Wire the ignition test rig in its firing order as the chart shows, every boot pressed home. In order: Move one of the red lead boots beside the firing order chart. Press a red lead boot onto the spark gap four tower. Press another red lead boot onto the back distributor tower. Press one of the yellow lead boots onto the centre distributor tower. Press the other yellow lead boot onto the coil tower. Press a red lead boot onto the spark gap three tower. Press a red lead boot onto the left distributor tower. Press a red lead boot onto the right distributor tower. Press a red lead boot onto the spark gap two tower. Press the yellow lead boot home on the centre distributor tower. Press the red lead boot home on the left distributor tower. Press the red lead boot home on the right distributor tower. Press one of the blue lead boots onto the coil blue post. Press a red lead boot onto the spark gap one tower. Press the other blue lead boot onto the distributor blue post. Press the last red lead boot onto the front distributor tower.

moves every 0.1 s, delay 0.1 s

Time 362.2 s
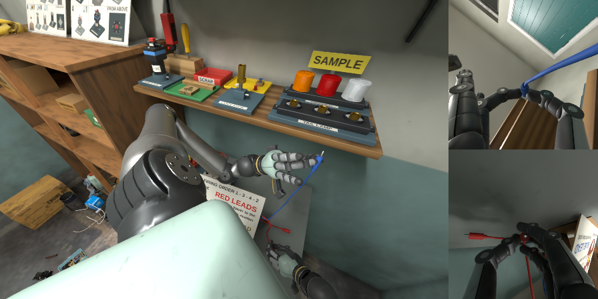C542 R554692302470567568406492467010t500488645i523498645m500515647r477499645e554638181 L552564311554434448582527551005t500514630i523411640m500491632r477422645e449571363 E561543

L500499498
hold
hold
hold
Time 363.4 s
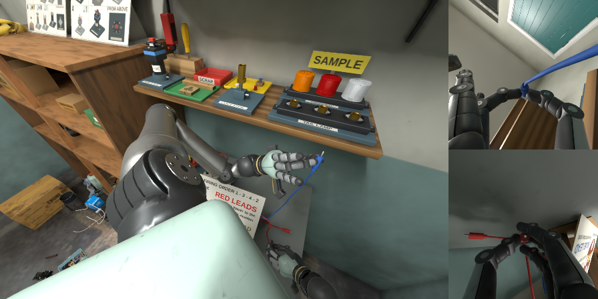C542 R554692302470567568406492467010t500488645i523498645m500515647r477499645e554638181 L552564311554434448582527551005t500514630i523411640m500491632r477422645e449571363 E561543

hold
hold
hold
hold
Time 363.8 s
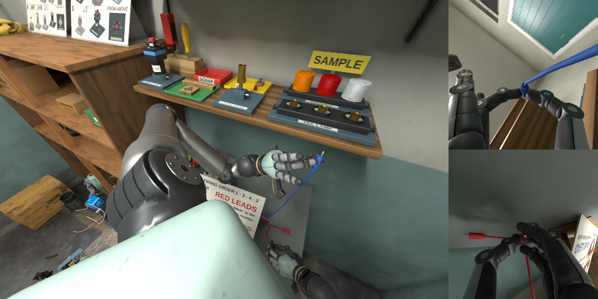C542 R554692302470567568406492467010t500488645i523498645m500515647r477499645e554638181 L552564311554434448582527551006t500514630i523411640m500491632r477422645e449571363 E561543

hold
hold
Ri500501500m500489496
hold
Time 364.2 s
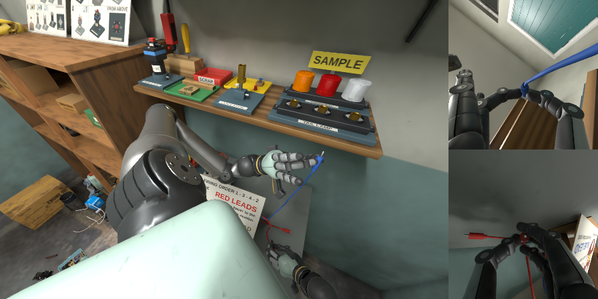C542 R554692302470567568406492467010t500488645i523498645m500515647r477499645e554638181 L552564311554434448582527551006t500514630i523411640m500491632r477422645e449571363 E561543

hold
hold
hold
hold
